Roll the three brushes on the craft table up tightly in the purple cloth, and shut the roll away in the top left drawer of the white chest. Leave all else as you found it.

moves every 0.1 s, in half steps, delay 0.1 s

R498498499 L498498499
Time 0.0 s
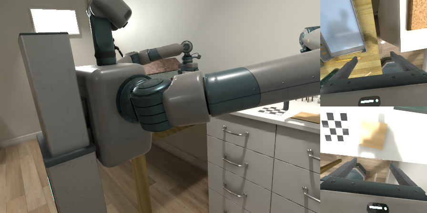C517 R630575431500600500558500419128e598520353 L538573562500600500558500419128e454518568

R498494499 L498494499
R498484499e502488505 L498484499e505488498
R498470499e502472505 L498470499e505474498
R498452499e502456505 L498452499e505458498
R497438498e501446507 L497440498e505448498
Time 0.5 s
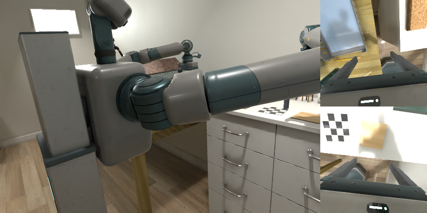C517 R630572431500600500558500419128e598516353 L539570562500600500558500419128e454514568

R498432499e501444507 L497432498e506442497
R497436501e501446507 L498436499e506444497
R498444499e501450507 L498444499e505450498
R498446499e501450507 L500448500e505452498
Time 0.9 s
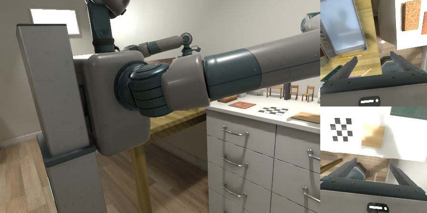C517 R630563431500600500558500419128e598509353 L538561562500600500558500419128e454507568

R498450499e502452505 L498450499e505454498
R498448499e502452505 L498448499e505452498
R498448499e502452505 L498448499e505452498
R498448499e502452505 L498448499e505452498
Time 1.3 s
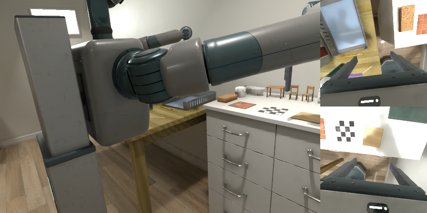C517 R630555431500600500558500419128e598501353 L538553562500600500558500419128e454499568

R498448499e502452505 L498448499e505452498
R498448499e502450505 L498448499e505452498
R497446498e502450505 L498446499e505450498
R497452498e502452505 L498452499e504452500
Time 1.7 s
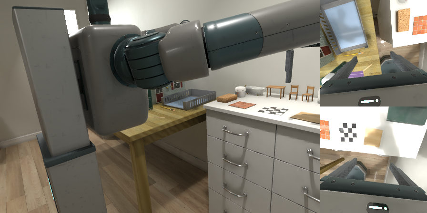C517 R630546431500600500558500419128e598492353 L538544562500600500558500419128e454490568

R496462500e502460505 L497464498e504460500
Re502474505 L497480498
hold
hold
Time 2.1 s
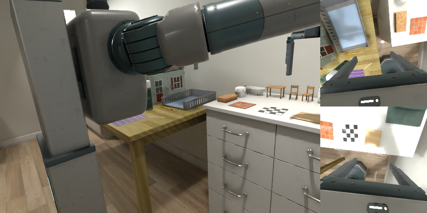C517 R630540431500600500558500419128e598485353 L538538562500600500558500419128e454483568

hold
R498496499 L498496499
hold
hold
B495501500
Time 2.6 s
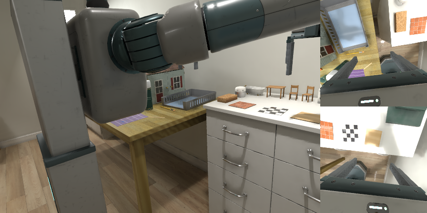C517 R630540431500600500558500419128e598485353 L538538562500600500558500419128e454483568

B484505501
B468510503
B456513504
B449515505
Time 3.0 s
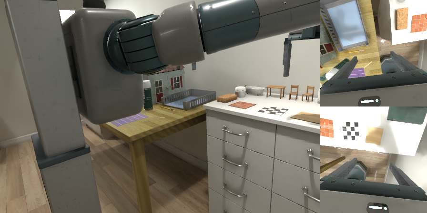C517 R625541430499600500558500419128e592484350 L533539560499600500559500419128e447482566

B448515505
B453514504
B465510503
B481506501
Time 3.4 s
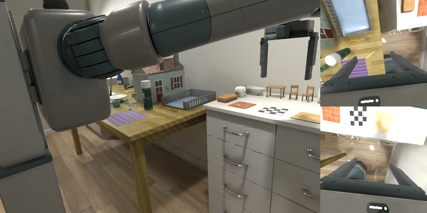C517 R601539424500600500559500420128e572484345 L507537554500600500560500420128e424483558

hold
hold
hold
hold
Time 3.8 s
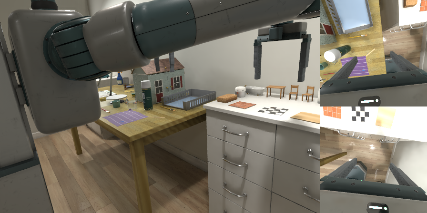C517 R598541424500600500560500420128e567485345 L504538553499600500560500420128e419483557

hold
hold
hold
hold
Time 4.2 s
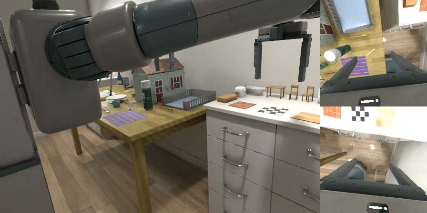C517 R597539423500600500560500420128e567484344 L503537552500600500560500420128e419482557

hold
hold
hold
hold
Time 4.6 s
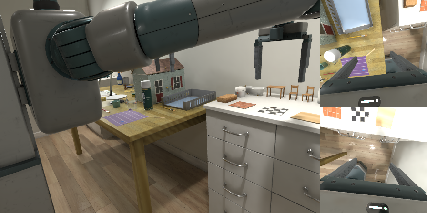C517 R597540423500600500560500420128e567485344 L503538553500600500560500420128e419483557

hold
R474508494500510500460 L514518485510510499460
R445518487500522500460 L528538468518520497460
R411530478500536500460 L547562447531532495460
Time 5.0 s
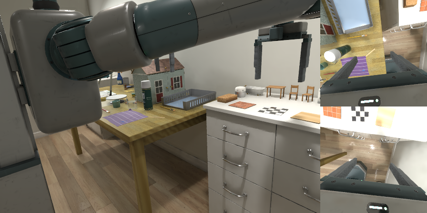C517 R596540423500600500559500419119e567485344 L504538552500600501559501419128e419483557

R390536471500544500460 L559574435538538494460
R375542469500550500460 L567582428543544493460
R370544468502552501485e491514456 L571586426544546491482e585524469
R368546469501554503500e492512463 L572588424544546491500e591526463
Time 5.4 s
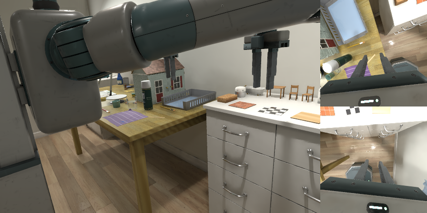C517 R578547419501600500536499407034e566488334 L514552541505597523539519410040e432487553

R368544469501554503500e493508473 L573586422544546491500
R368544469501554503500 L572584419544548491500
R371544471501552503500 L574584421544548491500
R388538474501544503500 L574584421546548492500
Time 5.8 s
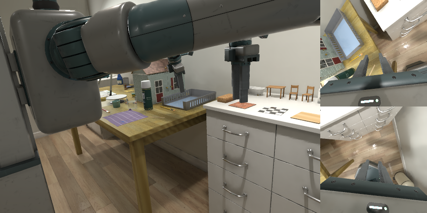C517 R559553414501600500509500400035e565489329 L525564531516589542519539410041e443490548

R410530480499536502500 L575584419546546492500
R443518487499522502500e502508508 L576582417544546491500e600556419
R469508494e502502501 L576582417544546491500e594558414
L574582416543548493500e591562407
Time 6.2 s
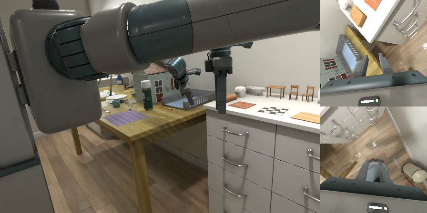C517 R544559410501600500487500401035e564491328 L538579517533575557498561421041e460499536

L574580416546548492500e584568403
L574580413546548492500e578570397
L574580413544546491500e567582398
L576580413544546491500e547604407
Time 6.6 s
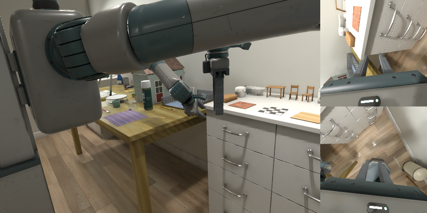C517 R543560410500600500486500401035e564490328 L553594502554556563480581445041e478512516

L574578413543546493500e522630423
L562570425538540494500e501632443
L549554440531532495500e488616461
L528532463521520496500e485580478
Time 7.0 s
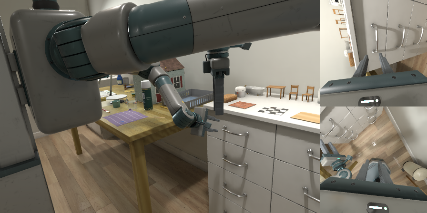C517 R543560410500600500486500401035e564490329 L564606489569541560473591469041e481527507

L513516482511512497500e490542489
hold
L498500503
hold
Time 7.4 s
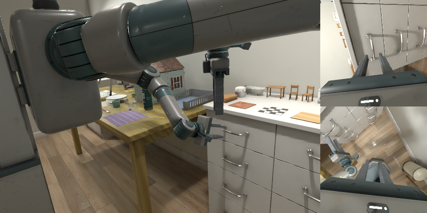C517 R543560410500600500486500401035e564490329 L568610484575534556472594480041e479537504

hold
hold
hold
R495496501 L496494502
hold
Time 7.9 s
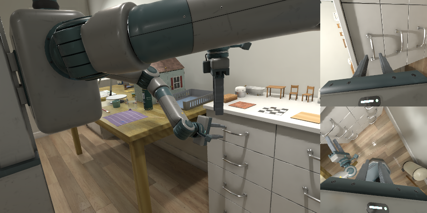C517 R543560410500600500486500401035e564490328 L567610484575534556473594480041e479537504

hold
hold
hold
L515504506
L534512513
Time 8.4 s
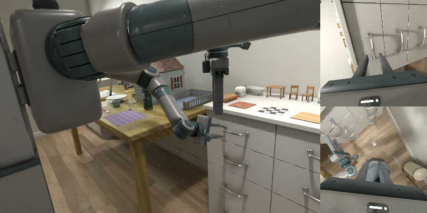C517 R542559410500600500486500401035e565490329 L567610485575534556473594480041e479537504

L552518519
L561520519
L558518520e498536476
L550516518
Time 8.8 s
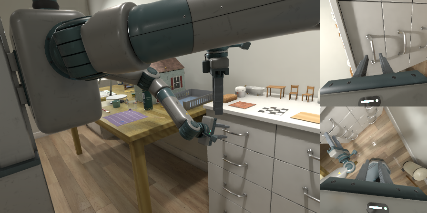C517 R542559410500600500486500401035e565490329 L575613487575534556473594480041e480539501

L531510514
L515504506
L503500502
hold
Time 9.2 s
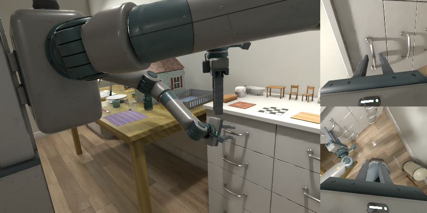C517 R542559410500600500486500401035e565490329 L582615490575534556473594480041e480543499

hold
L497498501500500500460
hold
hold
hold
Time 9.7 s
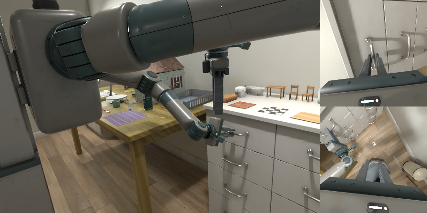C517 R542559410500600500486500401035e565490329 L582616490575534556472594480011e480543499

L495494497
L477494484
L455494467
L426494445
L402494429e490516506
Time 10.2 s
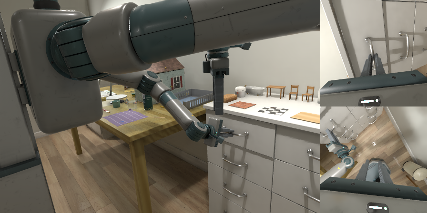C517 R543560410500600500486500401035e565490329 L579616487575534556472594480011e479544500

L393496421e492518498
L395496425e495520493
L397496426e494524487
L395496425e494528483
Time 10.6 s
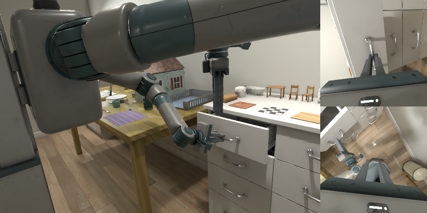C517 R542559410500600500486500401035e564490329 L564616476575534556472594480011e478546500

L395496425e492534477
L394496427e495534474
L407496437
L424496449
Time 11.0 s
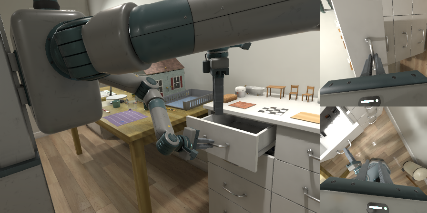C517 R542559410500600500486500401035e565490329 L547616463575534556472594480011e477551497

L451496469
hold
L488496497
hold
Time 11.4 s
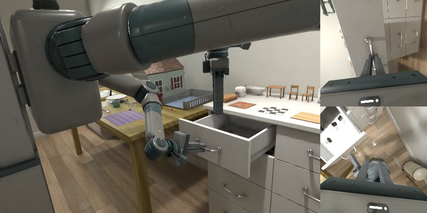C517 R542559410500600500486500401035e565490329 L538616456576534556472594480011e476554494

hold
L497498501500500500500
hold
hold
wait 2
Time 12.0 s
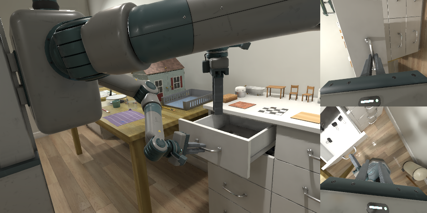C517 R542559410500600500486500401035e565490329 L538616456576534556472594481011e476554493

hold
L497498501
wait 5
L497498501500500500523
hold
hold
hold
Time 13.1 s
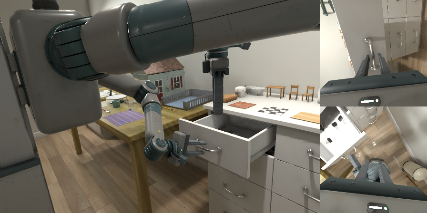C517 R542559410500600500486500401035e565490329 L538616457575534556472594481034e476554493

hold
L498498499498500499500e509490492
L498498499498498499500e520476486
Le527466481
L483490490e514484487
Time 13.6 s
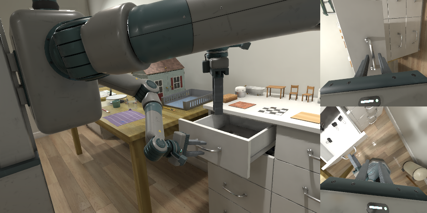C517 R542559410500600500486500401035e565490329 L538616456575534556472594480034e478551492

L462478478e500506493
L439468474491498504500e516474493
L427456483481494512500e540424495
L424446500470490520500e536402526
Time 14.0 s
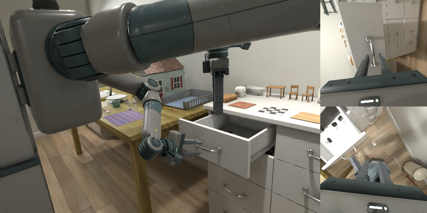C517 R542559410500600500486500401035e565490329 L532613453575537555471593477034e479551491

L425444517462488529500
L429444526458486533500
L432442530455486534500e467440608
L433440532455486534500e468418606
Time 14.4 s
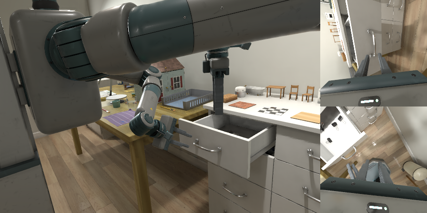C517 R542559410500600500486500401035e565490329 L520604455564559550460581457034e482537499

L433438532456486532500e469392605
L428438544459484531500e455392608
L424436560463480527500e434408617
L418436577468476523500
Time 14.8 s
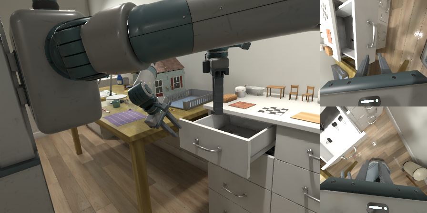C517 R542559410500600500486500401035e565490329 L509594461548580537451559436034e477523516

L418438589472474521500
L419440596475474520500
L420440597476474518500
L420440597476474518500e359440603
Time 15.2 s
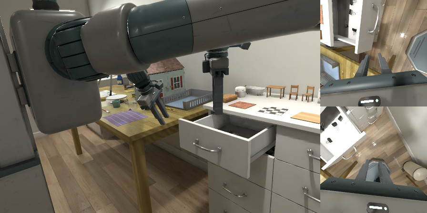C517 R542559410500600500486500401035e564490329 L495583477531591528456540419034e455510540

L420440597478474517500
L420440597478474517500
L421440595478474517500
L421440595476474518500
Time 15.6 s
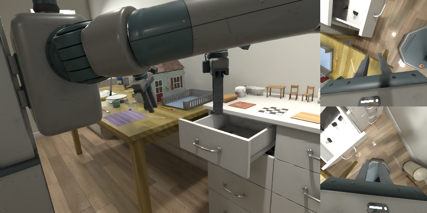C517 R542559410500600500486500401035e564491328 L483575491520596520464527410034e437503552

L421442595476474518500
L421440595477476519500e339464534
L423440592478476517500
L432446581481478517500
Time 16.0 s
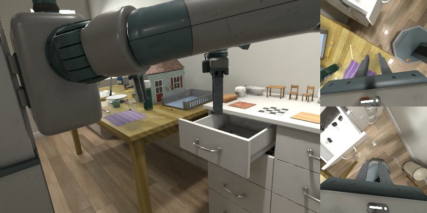C517 R542559410500600500486500401035e564491328 L469564509507599508477509403034e402495561

L443456566483482513500
L460470544489488510500
hold
hold
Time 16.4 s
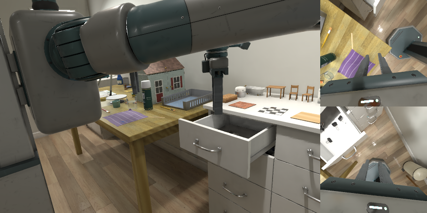C517 R542559410500600500486500401035e564491328 L462559518501600500485500401034e390494562

hold
hold
L498498499
hold
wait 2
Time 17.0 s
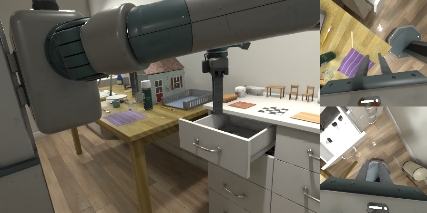C517 R542559410500600500486500401035e564490329 L461558518500600500485500401034e389493562

hold
E504500
E524500
E555500
E586500
E602500
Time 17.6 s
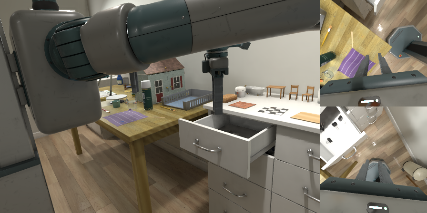C517 R542559410500600500486500401035e564490329 L461558518500600500485500401034e389493562

L498500499 E597500
E571500
hold
hold
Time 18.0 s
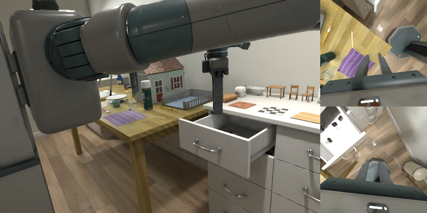C517 R542559410500600500486500401035e564490329 L461558518500600500485500401034e389493562

hold
hold
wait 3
B500502500
B499508500
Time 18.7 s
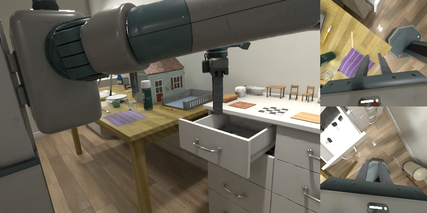C517 R542559410500600500486500401035e564490329 L461558518500600500485500401034e389494562

B498516500
B498525500
B497532501
B496540501
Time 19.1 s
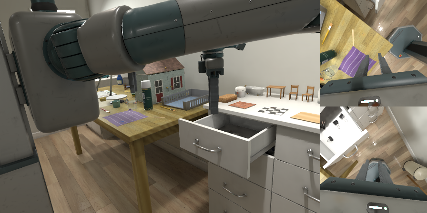C517 R538560414500600500486500401035e560490333 L458558522500600500485500401034e385494567

B496546500
L497498499 B496552500
B495557501
B494562501
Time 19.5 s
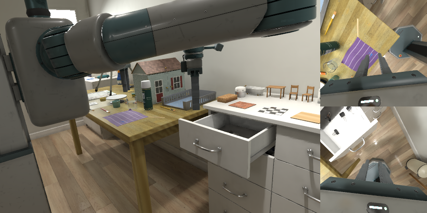C517 R525559429500600500486500401035e548490348 L444558537500600500486500401034e372494581

B493566501
B493569501
B494571501
B494572500
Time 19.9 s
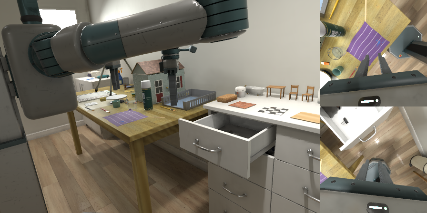C517 R503559453500600500486500401035e524490375 L422558561500600500486500401034e347493607

B493572500
B493571501
B493569501
B494566501
